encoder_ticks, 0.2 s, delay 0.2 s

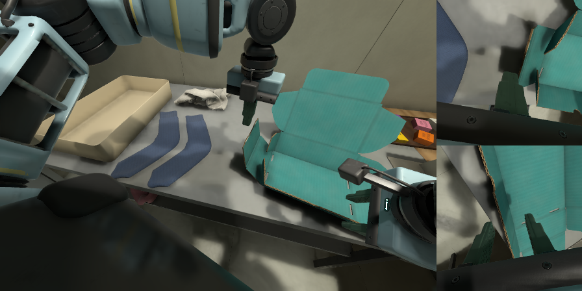R joints 151 42 -105 134 85 -77 0, 436 -142 891, 35 3 -93, 93 4 36, 45. L joints 152 28 -104 93 114 -89 64, 528 128 954, 0 1 -100, 4 -100 -1, 0. Torso joints 289. Base. Head 30 47. Camera 218 40 1190, 59 34 -73, 50 -87 0
3764,2522,854,3577,3016,1171,2051,45,3772,2370,867,3109,3341,1037,2778,0,289,0,0,2048,2386,2582

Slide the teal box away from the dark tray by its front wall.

3704,2504,818,3564,2930,1190,2071,38,3772,2370,866,3110,3340,1038,2779,0,289,0,0,2048,2386,2582
